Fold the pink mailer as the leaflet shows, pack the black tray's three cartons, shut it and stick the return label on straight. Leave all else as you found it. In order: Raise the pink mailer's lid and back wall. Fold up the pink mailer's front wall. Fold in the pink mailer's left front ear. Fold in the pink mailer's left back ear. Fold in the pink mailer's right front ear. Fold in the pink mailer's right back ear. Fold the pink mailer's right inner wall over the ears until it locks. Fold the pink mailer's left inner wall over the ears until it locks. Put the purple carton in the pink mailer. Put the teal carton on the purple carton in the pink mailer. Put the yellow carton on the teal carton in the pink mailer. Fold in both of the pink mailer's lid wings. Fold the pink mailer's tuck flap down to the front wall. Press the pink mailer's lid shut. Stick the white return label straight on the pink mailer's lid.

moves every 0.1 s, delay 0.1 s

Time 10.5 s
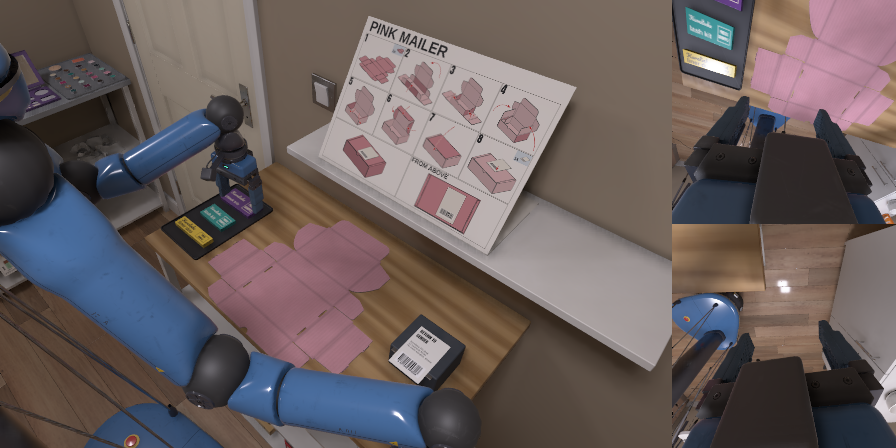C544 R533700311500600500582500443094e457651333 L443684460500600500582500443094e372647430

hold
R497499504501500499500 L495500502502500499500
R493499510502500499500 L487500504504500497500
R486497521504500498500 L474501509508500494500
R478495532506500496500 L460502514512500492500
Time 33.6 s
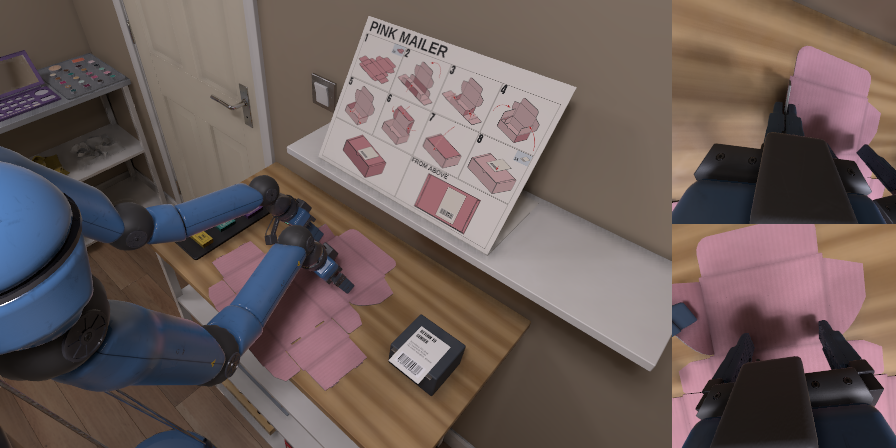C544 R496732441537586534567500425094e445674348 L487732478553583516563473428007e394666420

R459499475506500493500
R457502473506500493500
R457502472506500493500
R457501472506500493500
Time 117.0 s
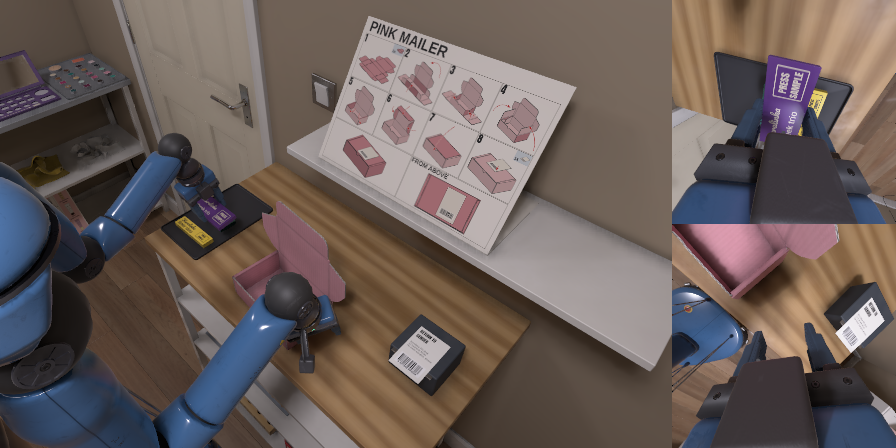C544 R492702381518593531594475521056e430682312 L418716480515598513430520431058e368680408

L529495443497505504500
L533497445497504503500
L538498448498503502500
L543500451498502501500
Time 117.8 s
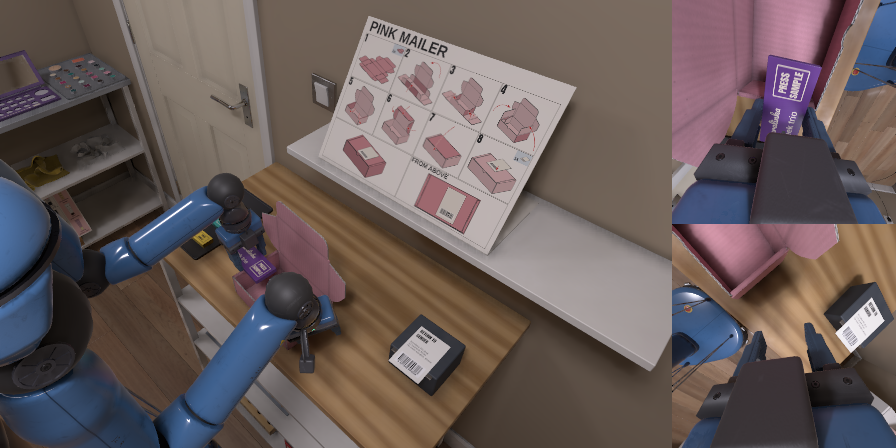C544 R492702381518593531594474521056e430682312 L452716437507600507425510435058e378679401

L539512464497500503500
L529521475497500503500
L519528485497500502500
L509530492
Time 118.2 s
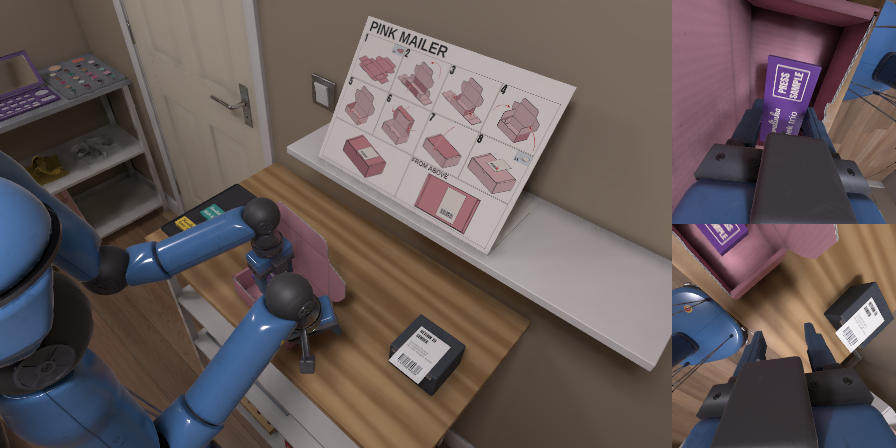C544 R492702381518593531594475521056e430682312 L465725425502600503425504434058e387676401

L503529497
L500525499
L500519500
L500511500
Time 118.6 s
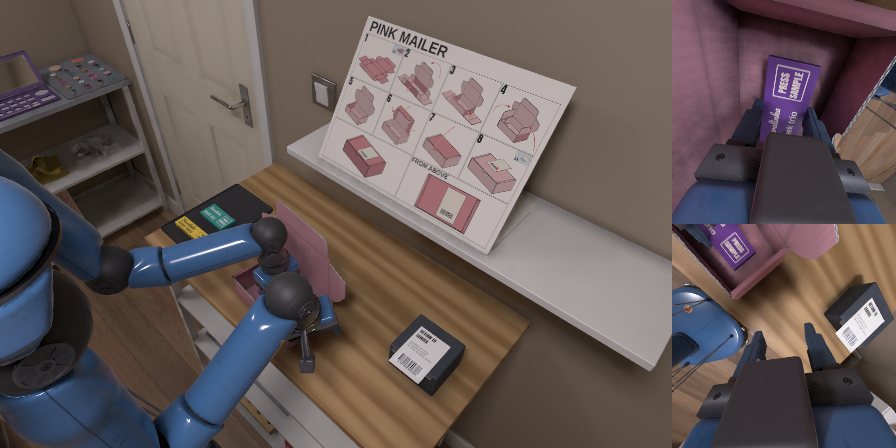C544 R492702381518593531594474521056e429682312 L466736425503600502425503434058e387676401

L500505500
L500503500
hold
hold
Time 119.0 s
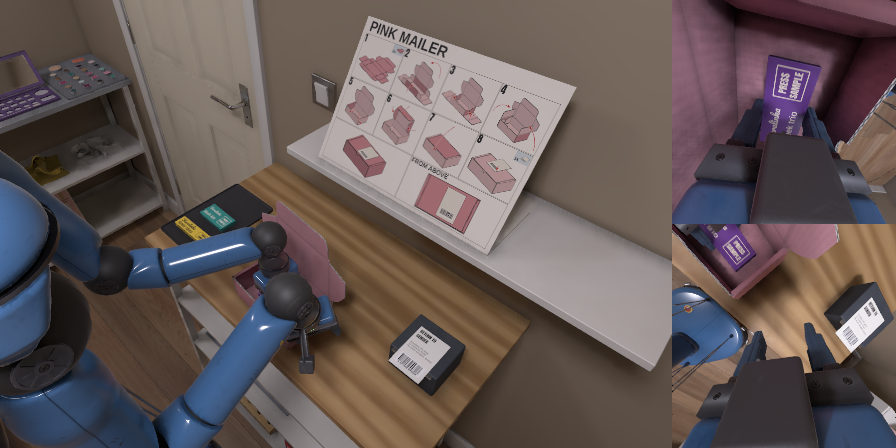C544 R491702381518593531594474521056e429682312 L466737425503600503425504434058e387676401

hold
L501500500500500500500
hold
hold
L500500500
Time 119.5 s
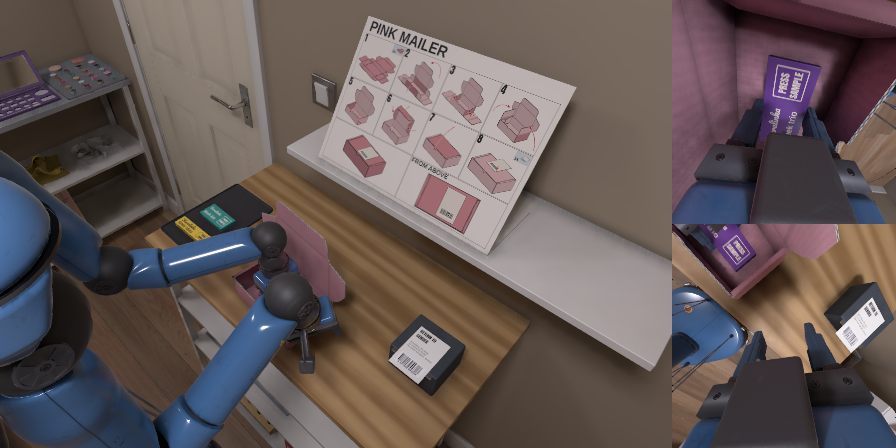C544 R492702381518593531594475521056e430682312 L466737425503600503425505434058e387676401

hold
hold
hold
hold
hold
L500500500500500500516
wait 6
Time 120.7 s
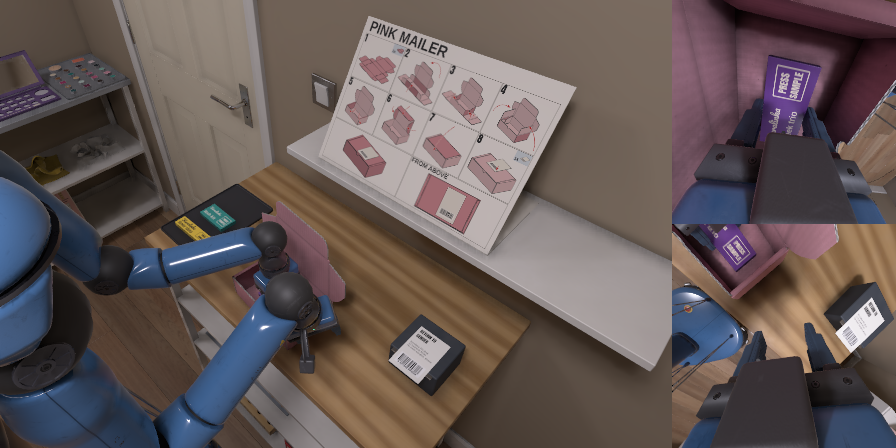C544 R492702381518593531594475521056e430682312 L466737425503600503425505434071e387676401

hold
L499496500
L499491500
L499481501
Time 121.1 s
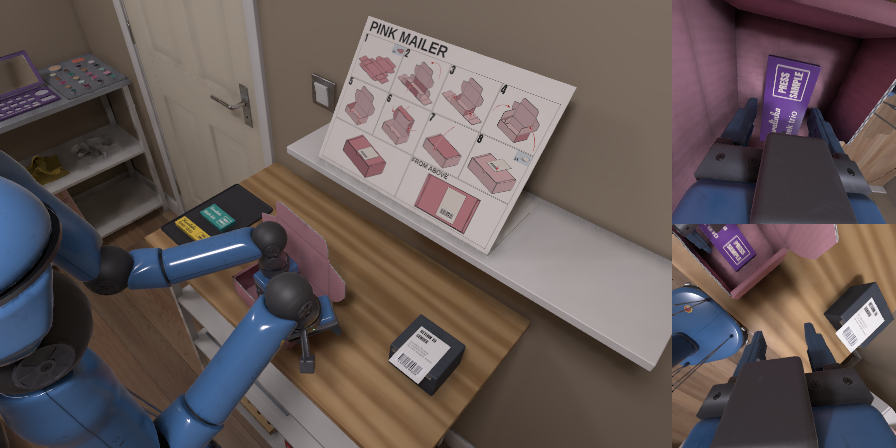C544 R492702381518593531594475521056e430682312 L466735425503600503425505434074e387677400

L498469501
L493463506501500499503
L485466513502500498500
L473474524502500498500
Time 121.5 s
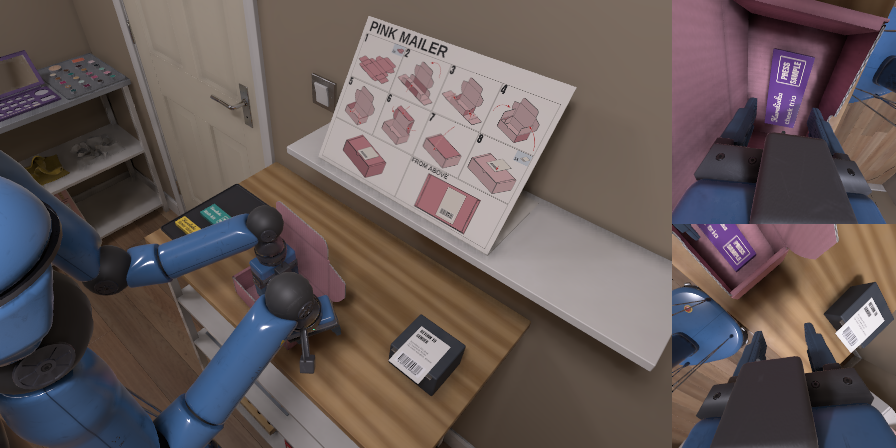C544 R492702381518593531594475521056e430682312 L464722427505600504425506434074e385677401

L460484535502500498500
L452491542503500497500
L449494545503500497500
L449496548
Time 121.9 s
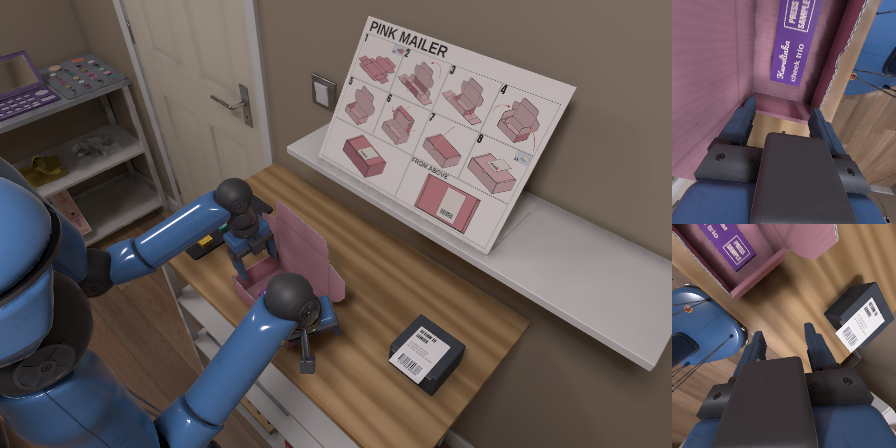C544 R492702381518593531594475521056e430682312 L446715442510599508425512435077e372680401

L452498550
L457501553500498501500
L463505557499497502500
L467506561499497502500
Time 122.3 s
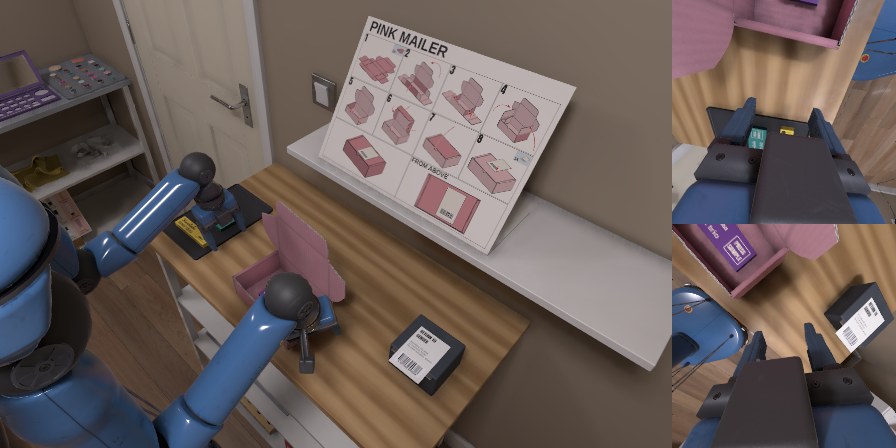C544 R492702381518593531594474521056e430682312 L426715465510599508427513433077e369680406

L470507563499496502500
L474513559499497503500
L480521552498498504500
L488524540498498504500
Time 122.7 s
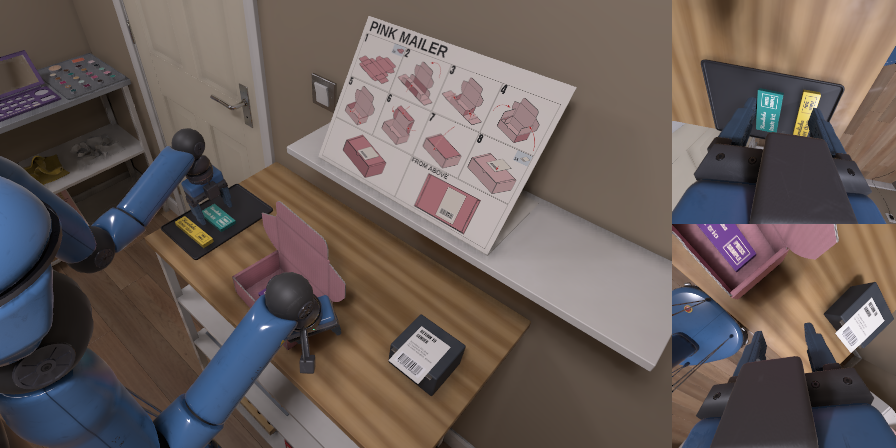C544 R492702381518593531594474521056e430682312 L415720491506600505429508430077e373675421

L496521525498499503500
L500515513
L500507505
hold
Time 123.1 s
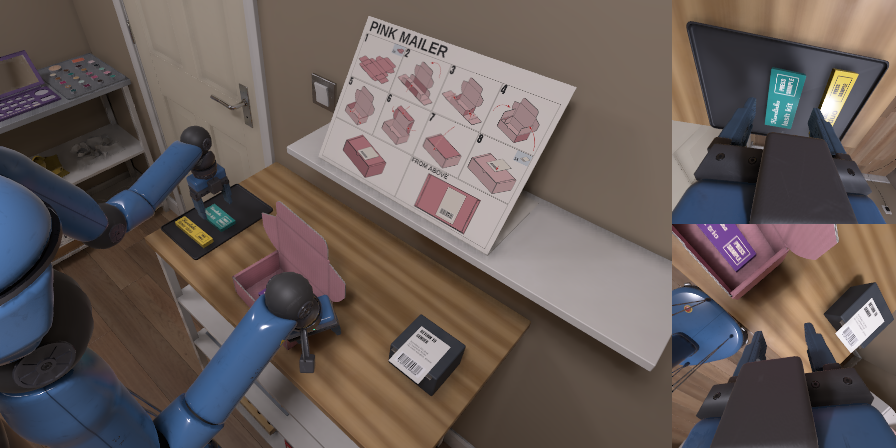C544 R492702381518593531594475521056e429682312 L413728501503600502430503429077e375672428

hold
hold
L499505501500500500495
L499510502
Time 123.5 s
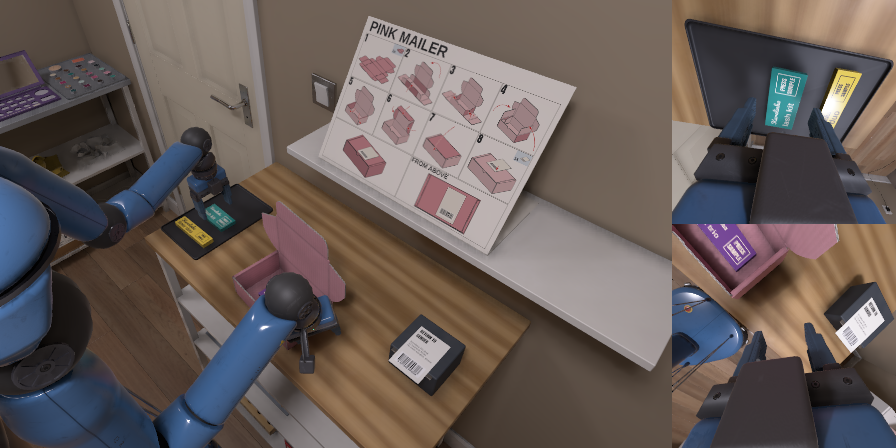C544 R492702381518593531594474521056e430682312 L413728501503600503430504429077e375673428

L499515502
L498518502
L498515501
L499509500
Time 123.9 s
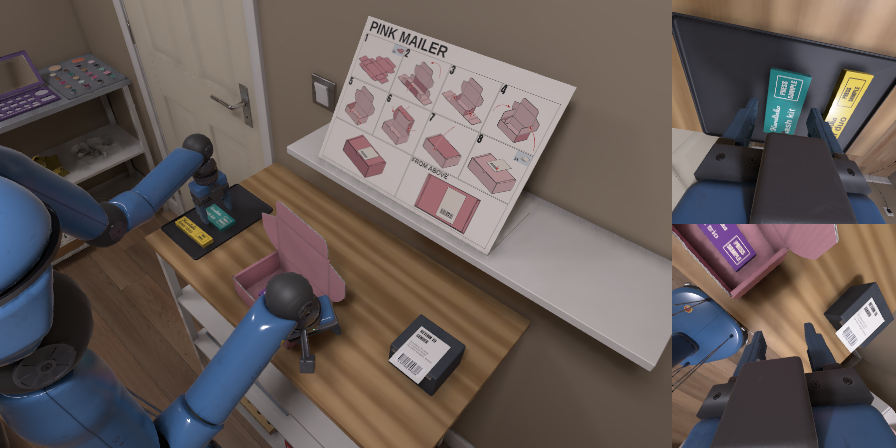C544 R492702381518593531594475521056e430682312 L412735502503600502430503429072e375672429

L500504500
hold
hold
L500500500500500500471
hold
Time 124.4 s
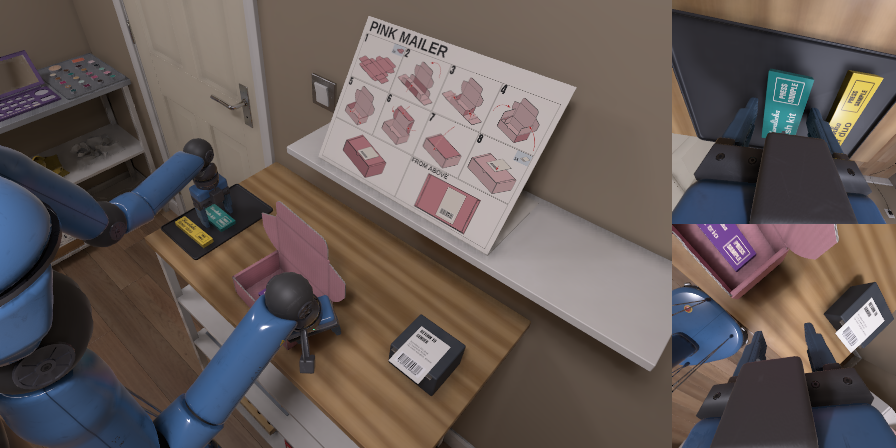C544 R492702381518593531594475521056e430682312 L412737502503600502430504429072e375672429

hold
hold
hold
hold
hold
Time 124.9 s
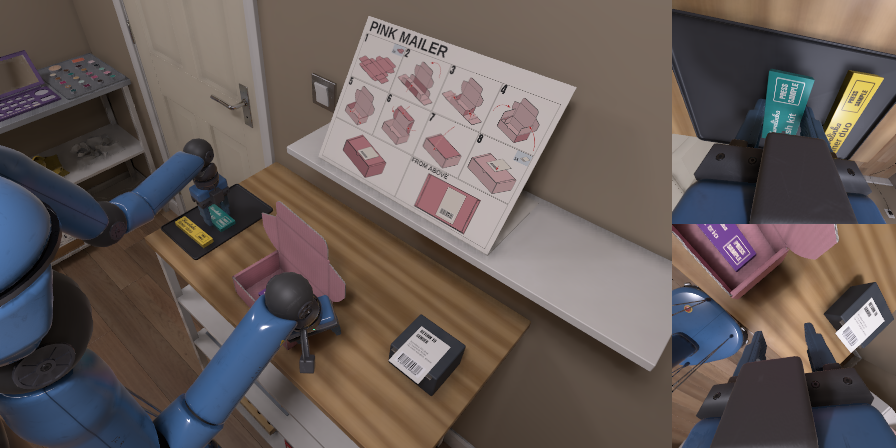C544 R492702381518593531594475521056e430682312 L412737502503600502430504429051e375672429

hold
L500498500
L500491500
L500484500
L500481500
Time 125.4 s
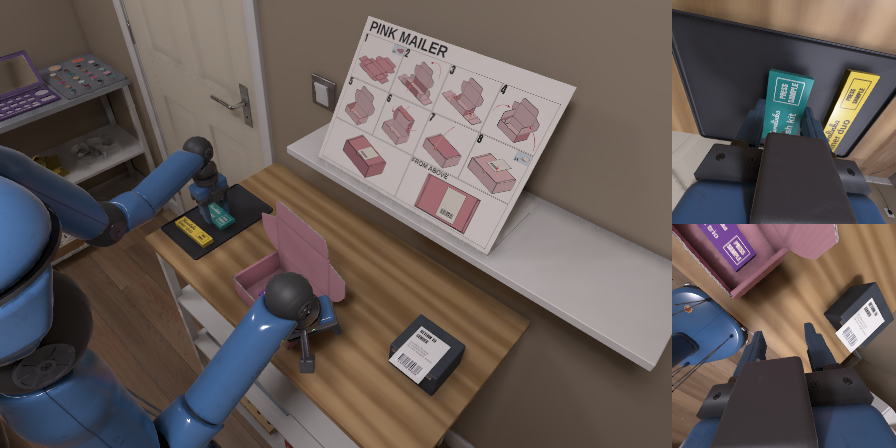C544 R492702381518593531594475521056e430682312 L412733502503600502430504429051e375672428

L500483499
L500489499
hold
hold
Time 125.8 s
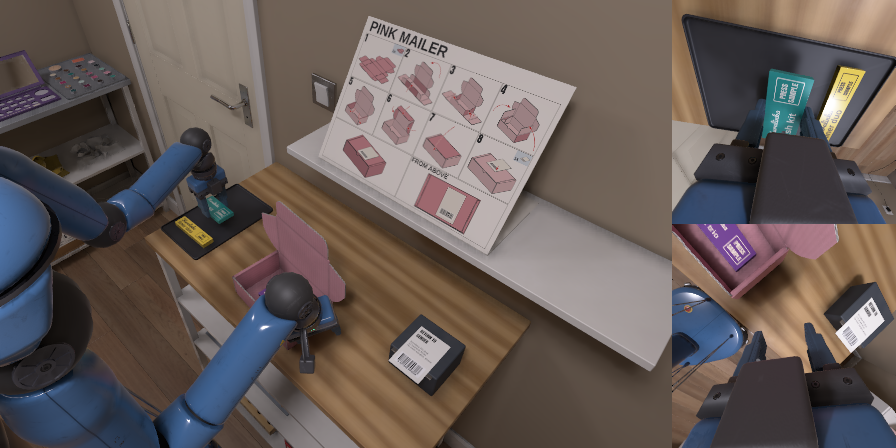C544 R492702381518593531594475521056e430682312 L412728502503600502430504429051e375672428

hold
L499492496501500500500
L500482488502500499500
L504476475502500497500
L509474463502501496500
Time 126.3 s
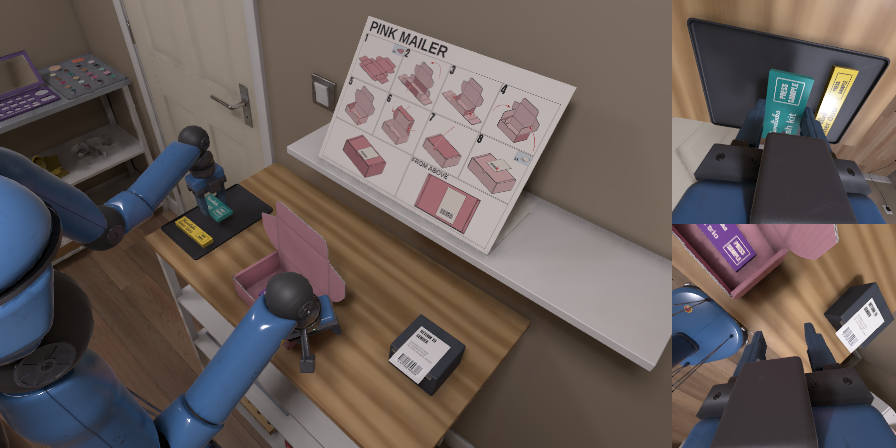C544 R492702381518593531594475521056e430682312 L412723498504600504430506429051e373675423

L517480451502503497500
L525488443502504498500
L529493440502503499500
L531495441501503499500
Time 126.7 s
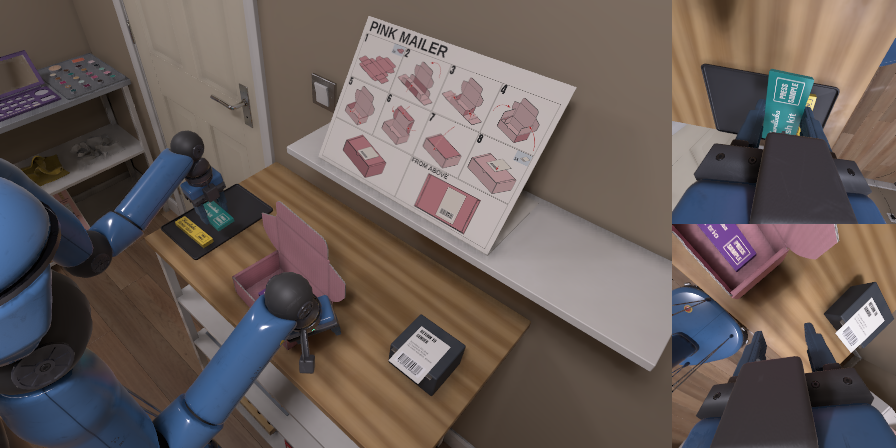C544 R492702381518593531594474521056e430682312 L420715476509599508427512432051e370680407

L535497444500503499500
L539499446
L544501450
L548503452498501501500
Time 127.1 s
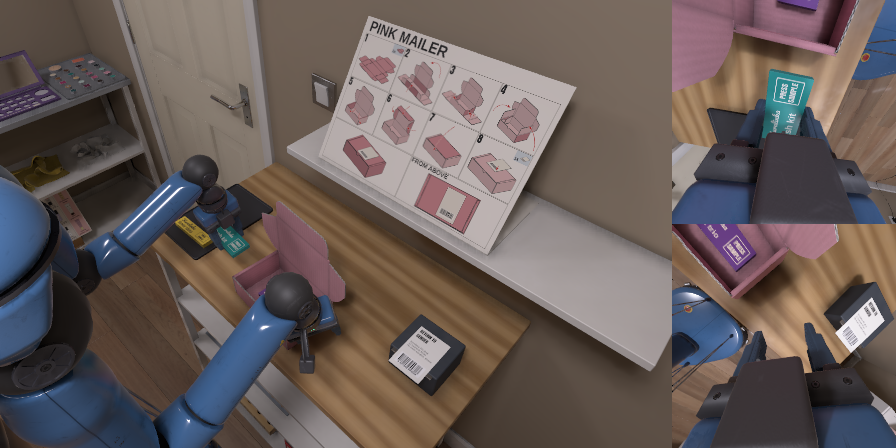C544 R492702381518593531594474521056e430682312 L436714452509599510426513434051e370681401

L550505454497501502500
L549506456496500502500
L543511462496500502500
L535518469497500503500
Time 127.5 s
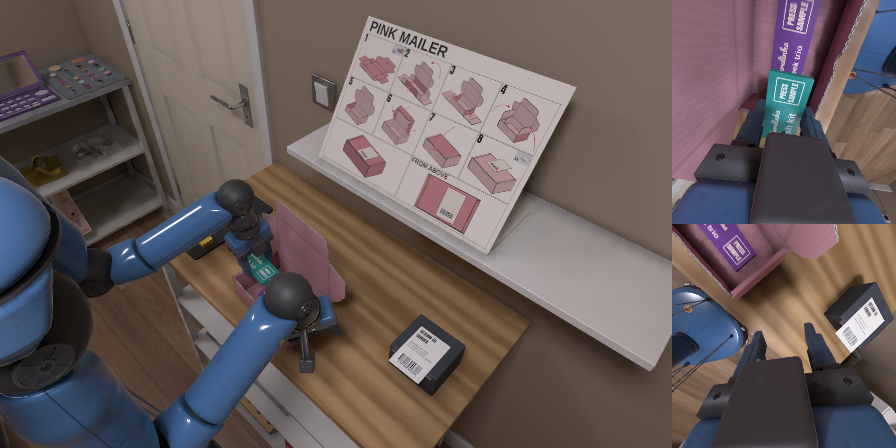C544 R492702381518593531594474521056e430682312 L457717432506600506425508434051e383678401

L523525480497500502500
L512529489498500501500
L505527496
L501521499
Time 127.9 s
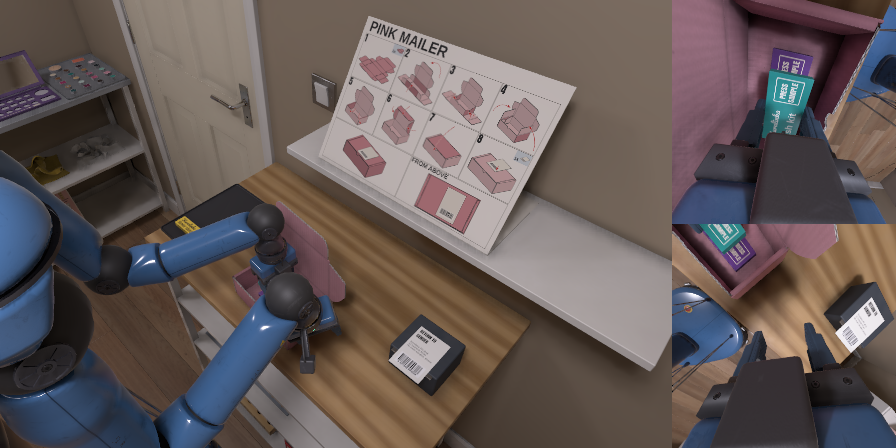C544 R492702381518593531594475521056e430682312 L466728425502600503425504434051e388676401

L500513500
L500507500
hold
hold
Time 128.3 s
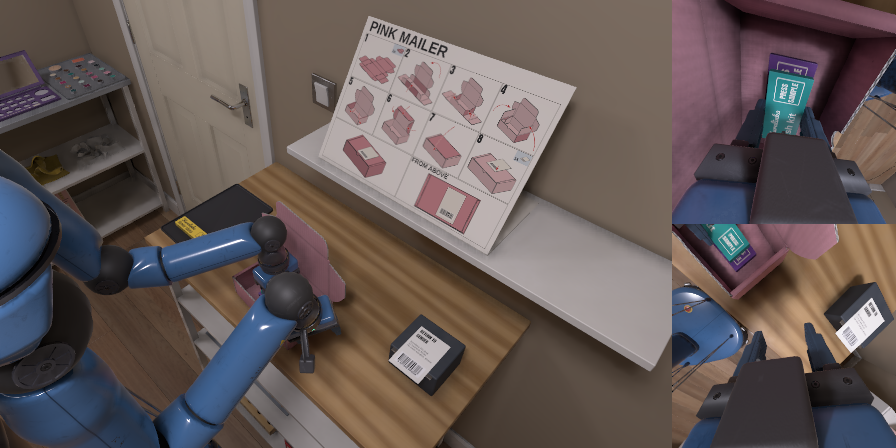C544 R492702381518593531594475521056e429682312 L466733425503600503425504434051e387676401

hold
L500500500500500500516
hold
hold
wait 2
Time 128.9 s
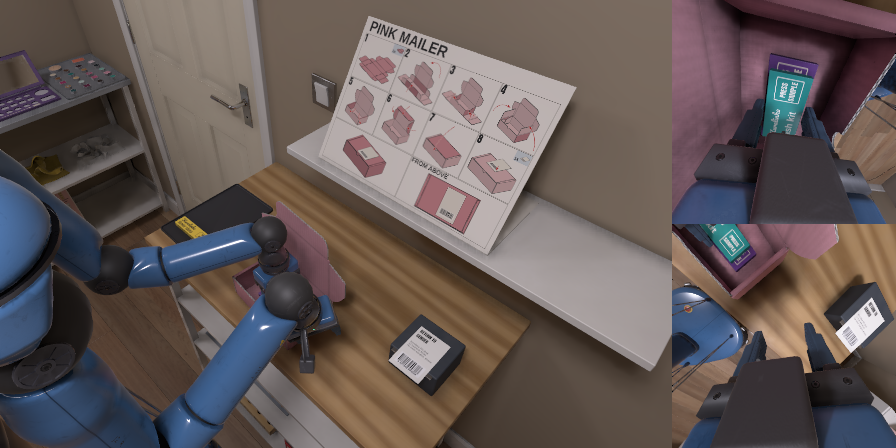C544 R492702381518593531594475521056e430682312 L466733425503600503425504434067e387676401

hold
L499496500
L499490500
L498482502
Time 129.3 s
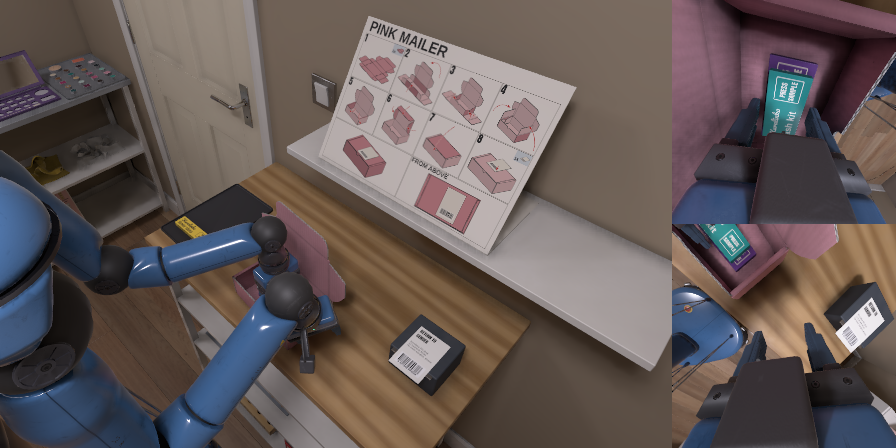C544 R492702381518593531594475521056e430682312 L466732425503600503425504434067e387676401

L497472504501500499500
L490469509502500498497
L479473518502500497500
L468480528502500497500
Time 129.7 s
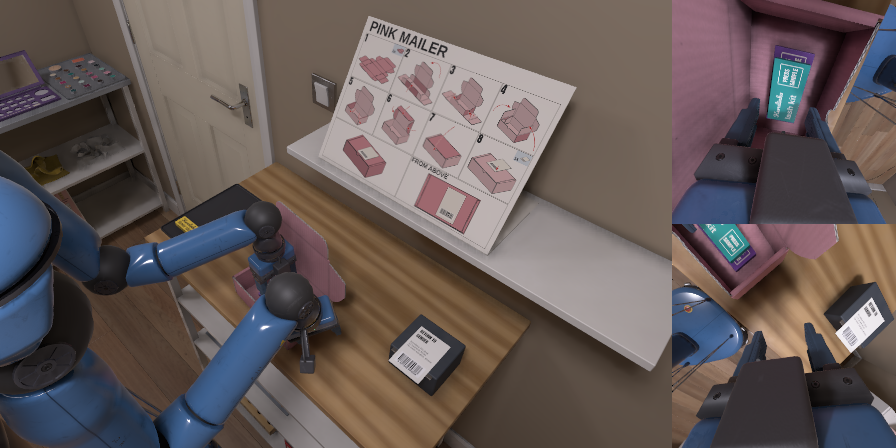C544 R492702381518593531594475521056e430682312 L462720428506600505425507434067e383678401

L458488537503500498500
L453493542503500498500
L451495543502500498500
L451497543
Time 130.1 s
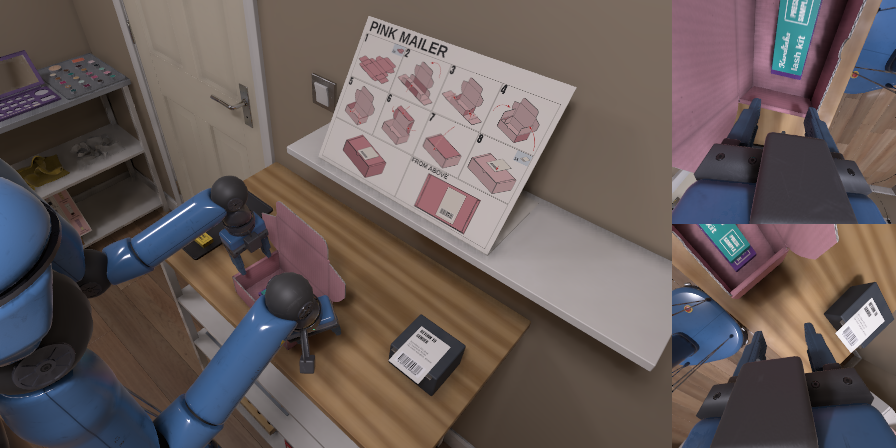C544 R492702381518593531594475521056e429682312 L444715444510599508425513435064e371680401

L452499544501499500500
L452501544500498501500
L452504544499496502500
L451506544499495502500
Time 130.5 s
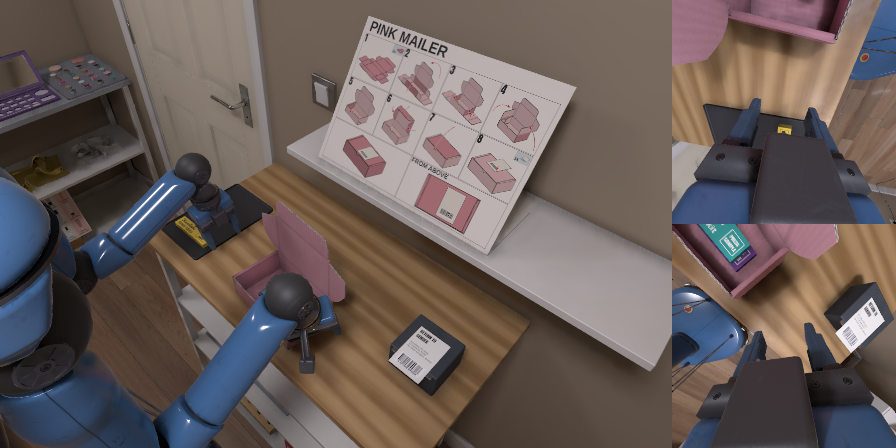C544 R492702381518593531594475521056e430682312 L423715464510599508427513433064e366681403

L451508544498495502500
L456513540498496503500
L463521534498496504500
L473524524498497504500
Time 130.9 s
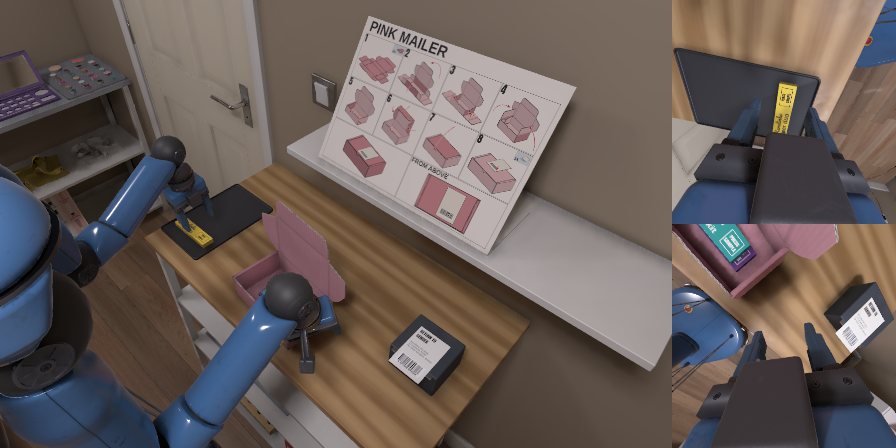C544 R492702381518593531594474521056e430682312 L403719482507600505431508428064e366680410

L485521514498499503500
L494515507499500502500
hold
L499501501
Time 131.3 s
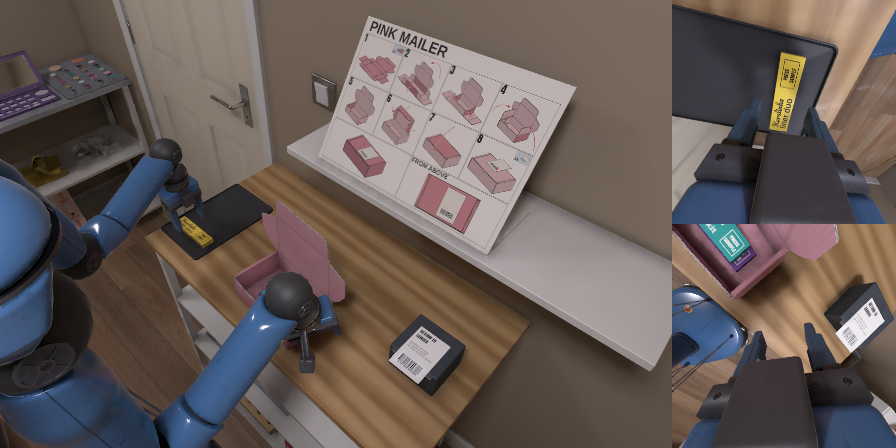C544 R492702381518593531594475521056e430682312 L397728487503600502432504426064e366679412

hold
hold
L501505499500500500491
L501510499
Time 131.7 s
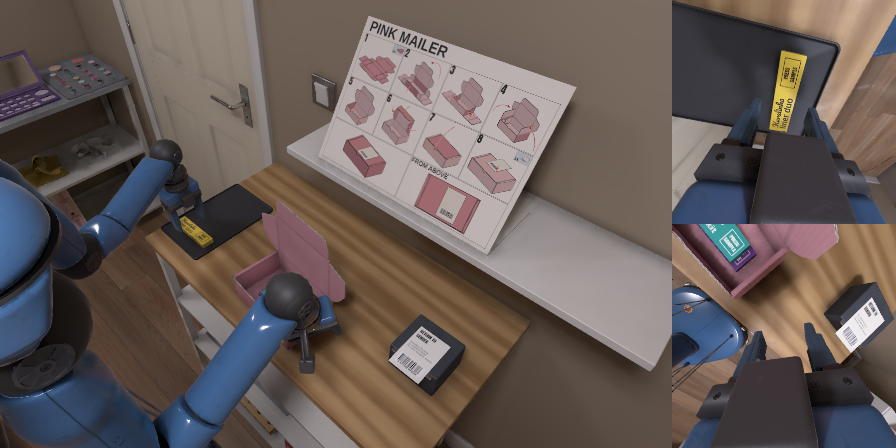C544 R492702381518593531594474521056e430682312 L397728487503600503432504426064e366679412

L501515499
L501518499
L501516499
L500510499
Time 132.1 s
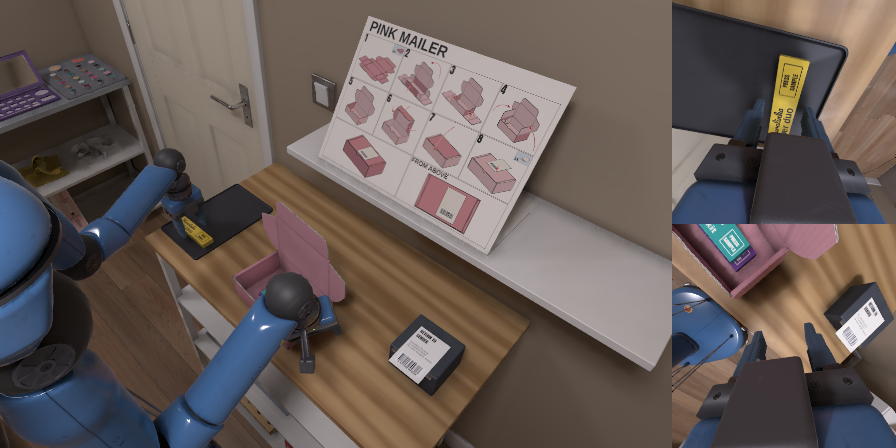C544 R492702381518593531594475521056e430682312 L398736487503600502432504426055e366679412

hold
L500501500
L500500500500500500470
hold
hold
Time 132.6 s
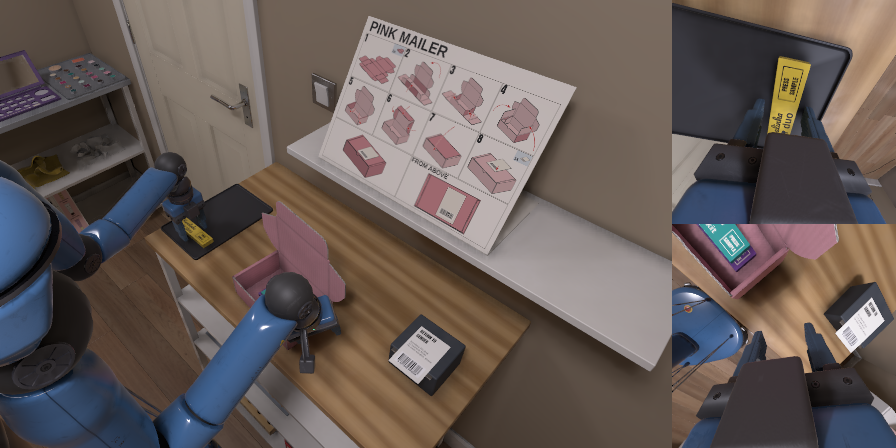C544 R492702381518593531594475521056e430682312 L398737487503600502432504426055e366679412

hold
hold
hold
L500498500
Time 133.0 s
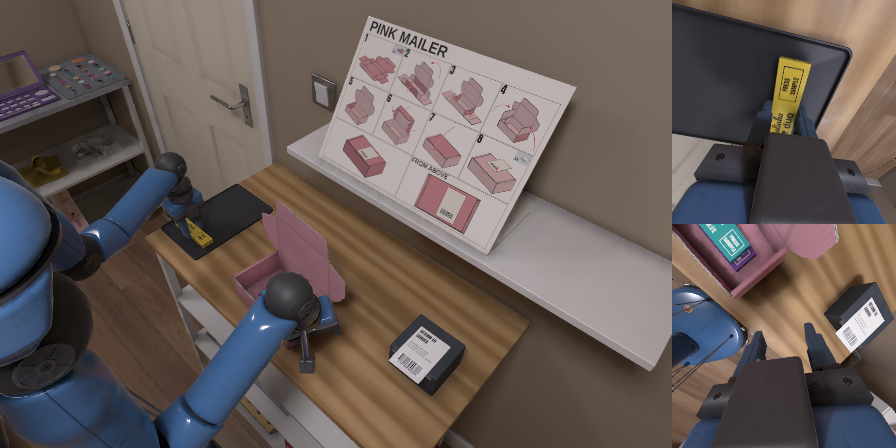C544 R492702381518593531594475521056e430682312 L398737487503600502432504426033e366679412

L500492500
L500485500
L500481500
L500482500
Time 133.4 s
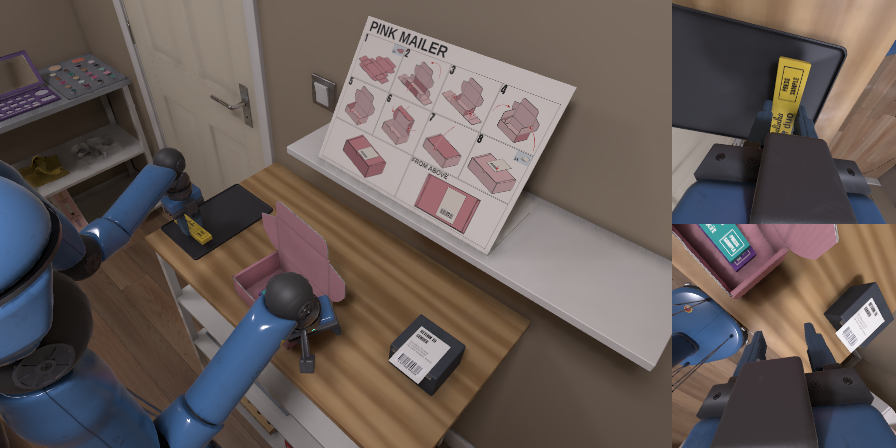C544 R492702381518593531594475521056e430682312 L398731487503600503432504426033e366679412

L500489500
L500496500
hold
hold
L502492497
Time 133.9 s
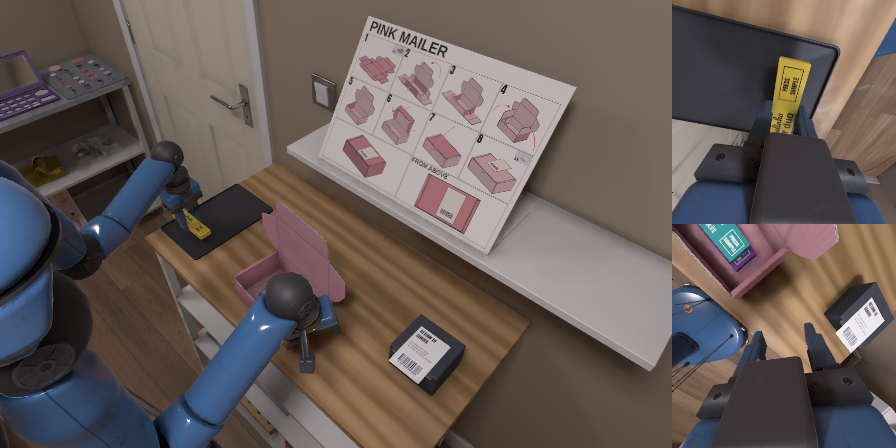C544 R492702381518593531594475521056e430682312 L398728487503600502432504426033e366679412

L506483494502500499500
L514477486503501497500
L524475477503502497500
L534479469502503497500
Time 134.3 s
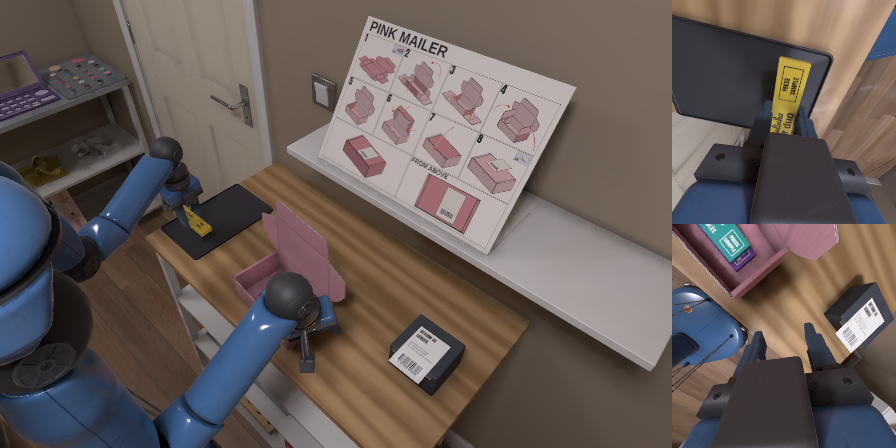C544 R492702381518593531594475521056e430682312 L402721482506600506432508427033e366680408

L542487462501505498500
L546492459502505498500
L547494459502505498500
L546497458
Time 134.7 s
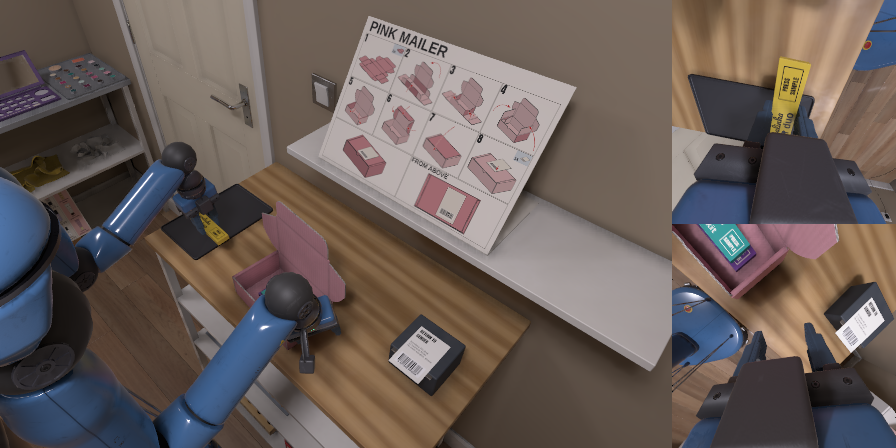C544 R492702381518593531594475521056e430682312 L421715466509599509428512432033e367681402

L546499457500502499500
L547500457499502500500
L547502457498501500500
L547504457497500501500
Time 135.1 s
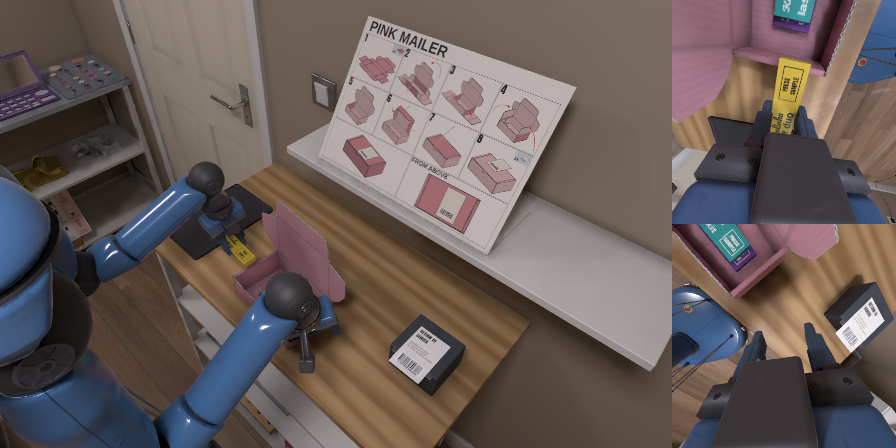C544 R492702381518593531594474521056e430682312 L441714447509599509425513435033e372680401

L546505459497500502500
L542509463497500503500
L536514469497500503500
L525521478497500502500
